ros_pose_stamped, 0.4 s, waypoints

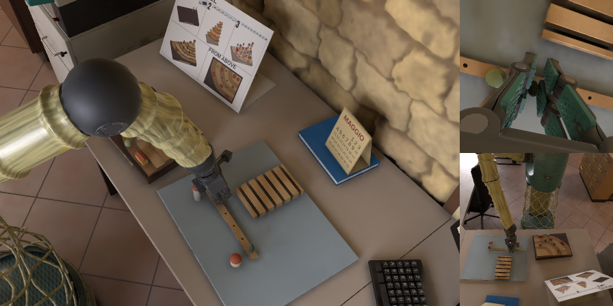R 764 -267 52, 26 -1 -97, 0 -100 1, 13. Base. Camera 427 -887 1217, 30 51 -81, 86 -51 0
pose: {position: {x: 0.7636, y: -0.2675, z: 0.0520}, orientation: {x: 0.992, y: 0.000, z: 0.129, w: 0.003}}
gripper: {position: 0.0127}
base: {forward: 0.0000, left: 0.0000, turn_left: 0.000}

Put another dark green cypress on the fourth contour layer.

pose: {position: {x: 0.7634, y: -0.2671, z: 0.0703}, orientation: {x: 0.992, y: 0.000, z: 0.129, w: 0.003}}
gripper: {position: 0.0000}
base: {forward: 0.0001, left: 0.0000, turn_left: 0.000}
